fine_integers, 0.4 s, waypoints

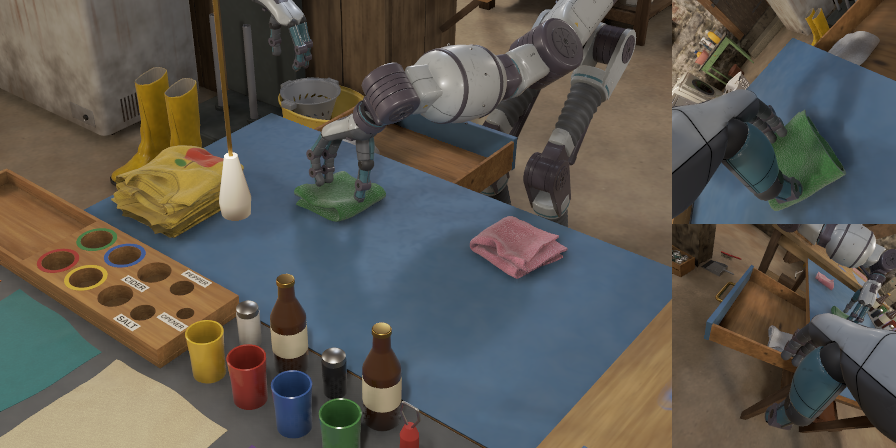R 676 -329 886, 0 0 -100, 19 98 0, 79, tips 21 8 153, 30 107 155, 6 107 155. L 1001 109 844, 17 -1 -99, 11 99 1, 73, tips 21 -11 154, 30 -105 155, 6 -105 155. Base. Camera 2213 1158 1805, -63 -55 -55, -65 76 -3
67617,-32882,88639,2920,31262,-13,7879,2110,809,15310,3018,10723,15496,552,10733,15483,100125,10906,84404,1577,29649,41,7341,2127,-1122,15354,2984,-10498,15488,618,-10507,15452,0,0,0

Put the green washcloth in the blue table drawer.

67615,-32871,88654,2919,31261,-15,7878,2090,802,15314,3013,10746,15495,626,10665,15486,100235,10895,83207,1562,29640,37,7471,2141,-1040,15354,2980,-10550,15487,619,-10561,15455,12,6,1
